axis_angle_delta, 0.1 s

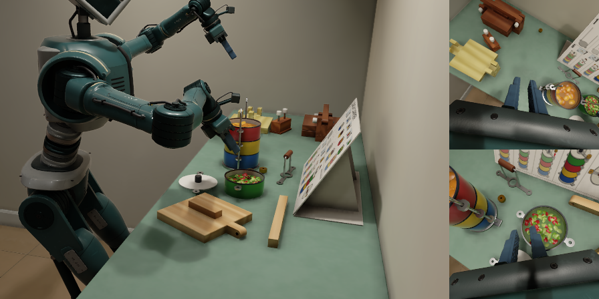R 462 -66 127, 53 22 -82, 40 -92 0, 21. L 477 336 343, 59 3 -81, 5 -100 0, 16. Base. Camera 348 -1437 590, 6 94 -32, 100 -5 4

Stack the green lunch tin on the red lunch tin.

right position: -0.1 0.9 -3.0; rotation: 0.26 0.09 0.96 1.9
left position: -0.1 3.3 1.3; rotation: 0.15 -0.27 -0.95 2.3
base: 0.0 0.0 0.0
